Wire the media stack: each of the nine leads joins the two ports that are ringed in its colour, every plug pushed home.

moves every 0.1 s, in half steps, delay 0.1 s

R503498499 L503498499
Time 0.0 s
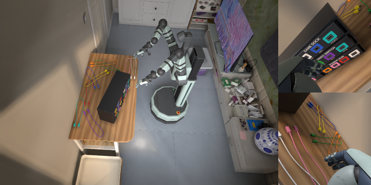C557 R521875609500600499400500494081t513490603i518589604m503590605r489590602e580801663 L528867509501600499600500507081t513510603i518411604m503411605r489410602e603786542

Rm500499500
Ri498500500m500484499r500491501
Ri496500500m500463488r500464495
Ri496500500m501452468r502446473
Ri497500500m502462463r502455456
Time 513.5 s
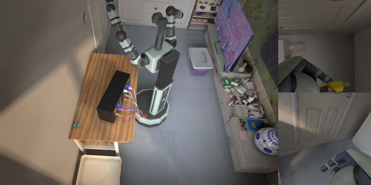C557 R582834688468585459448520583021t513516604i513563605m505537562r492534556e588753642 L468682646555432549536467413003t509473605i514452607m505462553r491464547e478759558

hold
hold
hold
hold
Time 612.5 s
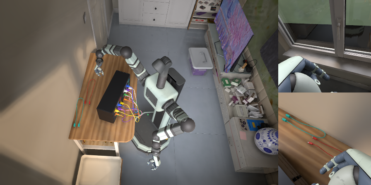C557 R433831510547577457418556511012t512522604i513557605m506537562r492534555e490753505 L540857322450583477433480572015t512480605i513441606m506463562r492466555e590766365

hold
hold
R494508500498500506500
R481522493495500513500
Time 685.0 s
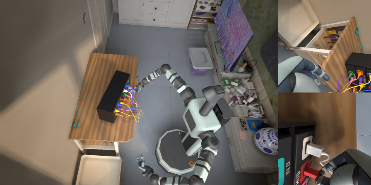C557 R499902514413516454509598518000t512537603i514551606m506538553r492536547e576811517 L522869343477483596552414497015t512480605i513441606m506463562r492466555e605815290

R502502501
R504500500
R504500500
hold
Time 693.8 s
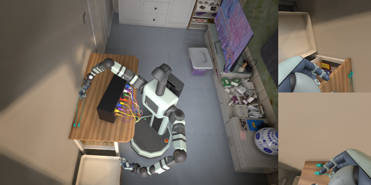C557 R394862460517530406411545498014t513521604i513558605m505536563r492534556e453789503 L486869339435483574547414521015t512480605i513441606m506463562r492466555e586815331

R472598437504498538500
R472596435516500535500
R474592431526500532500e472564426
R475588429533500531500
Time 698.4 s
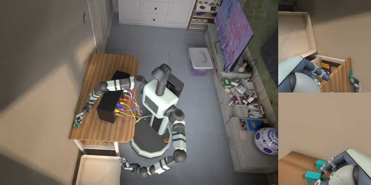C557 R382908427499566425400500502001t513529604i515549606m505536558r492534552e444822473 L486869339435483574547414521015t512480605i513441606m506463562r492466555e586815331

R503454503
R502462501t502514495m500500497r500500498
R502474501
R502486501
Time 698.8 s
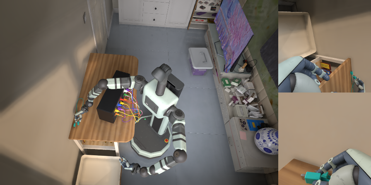C557 R382900427498566425400500502001t512529604i517548606m505537555r492534550e444814474 L486869339435483574547414521015t512480605i513441606m506463562r492466555e586815331

R502494501t504514495m500501498r500501498
hold
hold
R502490501495500496500
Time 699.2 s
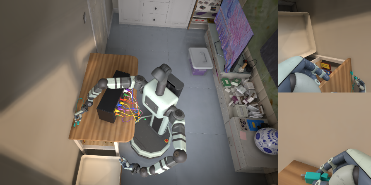C557 R382899427499566425400500502002t512529604i517548606m505537553r492535548e445813474 L486869339435483574547414521015t512480605i513441606m506463562r492466555e586815331

R501480503489500489500t505514495i499484493r499501499
R502466505481498482500
R502454505474498474500
R501444507466496467500i502486494
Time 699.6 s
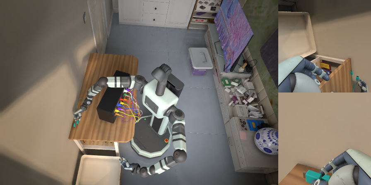C557 R382893427506558418401510500002t515528604i513548606m505537553r491536547e444811477 L486869339435483574547414521015t512480605i513441606m506463562r492466555e586815331

R501436507461494463500
R501434507459494462500
R502430505458496466500
R504426506454498469500t499515495
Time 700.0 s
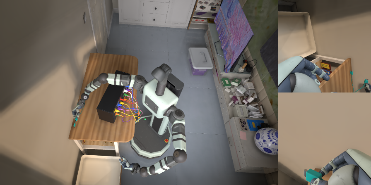C557 R382879428521528406407536490002t517528604i513548605m505537553r491536547e444813488 L486869339435483574547414521015t512480605i513441606m506463562r492466555e586815331

R507420505452500474500
R509412504451506482500
R507404503451512489500
R508400501450518495500
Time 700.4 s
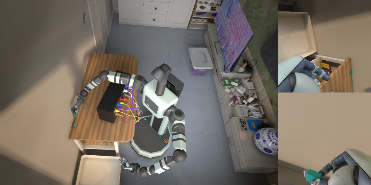C557 R383857429519485403414545476002t515528604i513548605m505537553r491536547e445815499 L486869339435483574547414521015t512480605i513441606m506463562r492466555e586815331

R511396500452522500500
R511394500457526506500
R512396498462528508500
R512396498465528512500t499514495i503485494
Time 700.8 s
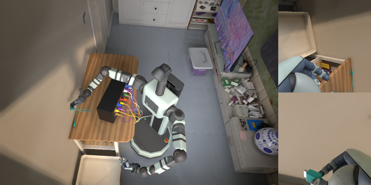C557 R384836429505457410409536478002t515528604i513548605m505537553r491536547e447810505 L486869339435483574547414521015t512480605i513441606m506463562r492466555e586815331

R510394497469526513500e504474500
R510394496473520513500e502478494
R512392492475514514500
R511392494478508513500
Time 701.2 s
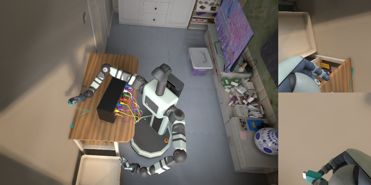C557 R386813428495437422404523488002t514528604i515548606m505537553r491536547e449804507 L486869339435483574547414521015t512480605i513441606m506463562r492466555e586815331

R514392493482502512500
R513396490485496509500
R515394484487488506500
R515396478490482503500
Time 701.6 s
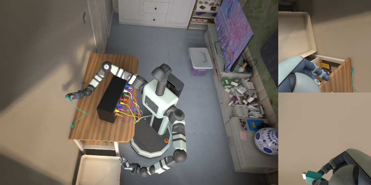C557 R388790427500427431402514485002t513528604i515548606m505537553r491536547e451799508 L486869339435483574547414521015t512480605i513441606m506463562r492466555e586815331

R516396472492480499500
R516404461494480493500
R518410449496482490500
R519418437496486483500
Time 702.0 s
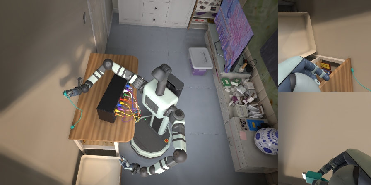C557 R391768419508423436406515469002t513528604i515548606m505537553r491536547e453791507 L486869339435483574547414521015t512480605i513441606m506463562r492466555e586815331

R519426426499488476500
R518438417501492470500
R519448411504498469500t503514495
R519456406507502466500t501514495
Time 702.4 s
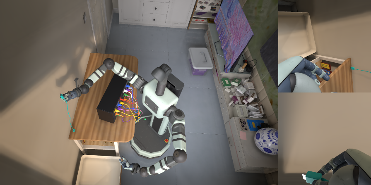C557 R394753402499422437413532462002t513528604i515548606m505537553r491536547e456780500 L486869339435483574547414521015t512480605i513441606m506463562r492466555e586815331

R517460403512504464500
R517466399518506462500
R516472401519508463500
R513476410518506466500
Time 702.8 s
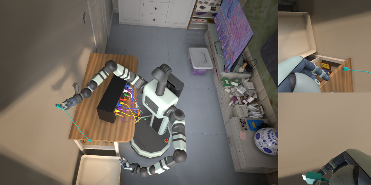C557 R397744377475434429426560471002t512529604i515548606m505537553r491536547e465767478 L486869339435483574547414521015t512480605i513441606m506463562r492466555e586815331

R510480426518504473500
R508488449515504478500
R506492470510502487500
R503494488
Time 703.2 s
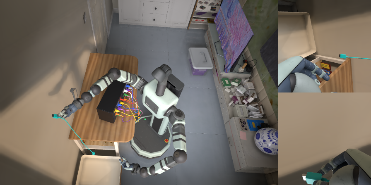C557 R399742364464447423436574479002t511529604i515548606m505537553r491536547e471766461 L486869339435482574547414521015t512480605i513441606m506463562r492466555e586815331

R502498501501500498500
R500498506
hold
hold
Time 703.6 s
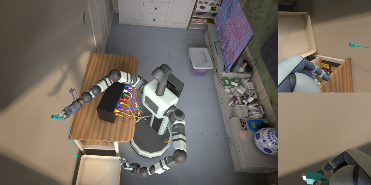C557 R399741364463448423437575480002t511529604i515548606m505537553r491536547e471766460 L486869339435483574547414521015t512480605i513441606m506463562r492466555e586815331

hold
hold
R500500504
R501502507
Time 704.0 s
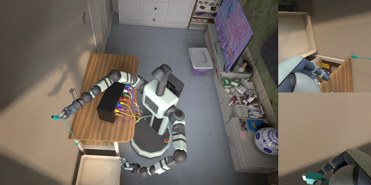C557 R399742364463448423437575480002t511529604i515548606m505537553r491536547e471766460 L486869339435483574547414521015t512480605i513441606m506463562r492466555e586815331

R501502509
hold
hold
hold
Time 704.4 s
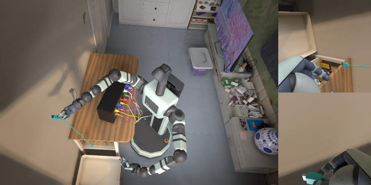C557 R399742364463448423437575480002t511529604i515548606m505537553r491536547e471766461 L486869339435483574547414521015t512480605i513441606m506463562r492466555e586815331

hold
hold
hold
hold
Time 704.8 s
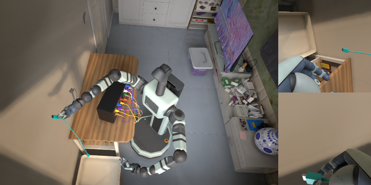C557 R398742364463448423437575480002t511529604i515548606m505537553r491536547e471766461 L486869339435483574547414521015t512480605i513441606m506463562r492466555e586815331

hold
hold
hold
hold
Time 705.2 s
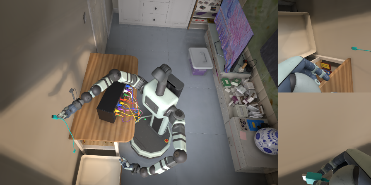C557 R398742364463448423437575480002t511529604i515548606m505537553r491536547e471766461 L486869339435483574547414521015t512480605i513441606m506463562r492466555e586815331

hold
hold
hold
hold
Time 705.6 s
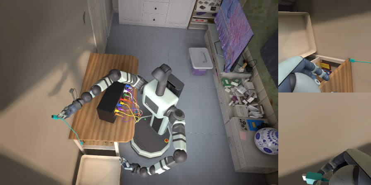C557 R398742364463448423437575480002t511529604i515548606m505537553r491536547e471766461 L486869339435483574547414521015t512480605i513441606m506463562r492466555e586815331

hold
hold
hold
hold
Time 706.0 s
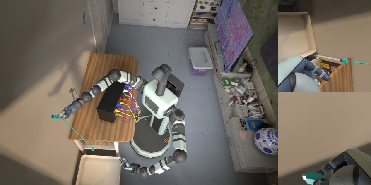C557 R398742364463448423437575480002t511529604i515548606m505537553r491536547e471766461 L486869339435483574547414521015t512480605i513441606m506463562r492466555e586815331

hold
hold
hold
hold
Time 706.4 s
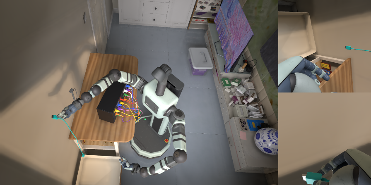C557 R398742364463448423437575480002t511529604i515548606m505537553r491536547e471766461 L486869339435483574547414521015t512480605i513441606m506463562r492466555e586815331

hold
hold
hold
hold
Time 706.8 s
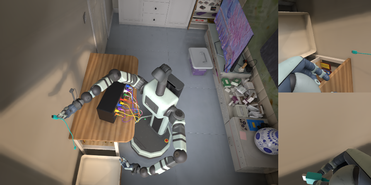C557 R398742364463448423437575480002t511529604i515548606m505537553r491536547e471766461 L486869339435483574547414521015t512480605i513441606m506463562r492466555e586815331

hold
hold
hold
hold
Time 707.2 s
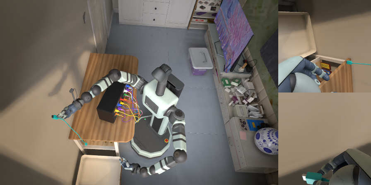C557 R398742364463448423437575480002t511529604i515548606m505537553r491536547e471766461 L486869339435483574547414521015t512480605i513441606m506463562r492466555e586815331

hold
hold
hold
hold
